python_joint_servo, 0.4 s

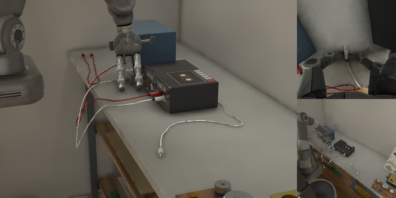R joints -50 31 -29 117 4 37 116, 519 183 4, 12 -8 -99, -37 -93 3, 15, tips 0 -21 158, 30 125 157, 0 18 160, -30 125 157. Torso joints 716. Base. Camera -21 -1443 571, 32 88 -35, 94 -35 -1
arm.servo_j([-0.877, 0.536, -0.506, 2.043, 0.074, 0.649, 2.027])
arm.gripper.move(0.015)
arm.move_thumb(0.000, -0.021, 0.158)
arm.move_index(0.030, 0.125, 0.157)
arm.move_middle(0.000, 0.018, 0.160)
arm.move_ring(-0.030, 0.125, 0.157)
torso.move(0.716)
base.move(0.000, 0.000, 0.000)

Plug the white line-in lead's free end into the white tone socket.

arm.servo_j([-0.873, 0.542, -0.502, 2.043, 0.079, 0.643, 2.025])
arm.gripper.move(0.006)
arm.move_thumb(0.000, -0.016, 0.157)
arm.move_index(0.030, 0.124, 0.156)
arm.move_middle(0.000, 0.014, 0.160)
arm.move_ring(-0.030, 0.125, 0.156)
